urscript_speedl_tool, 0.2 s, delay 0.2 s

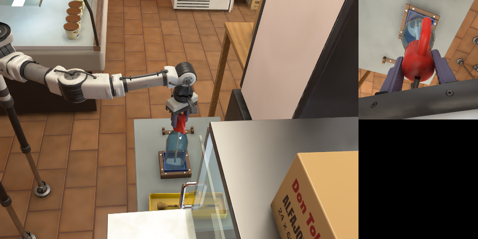R 77 913 902, 0 100 0, -78 0 -62, 45. Camera 1196, 6 71 71, 100 -8 0

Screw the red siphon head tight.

speedl(in_tool([0.000, 0.000, 0.000, 0.00, 0.00, 1.79]), a=5)
rq_move(173)
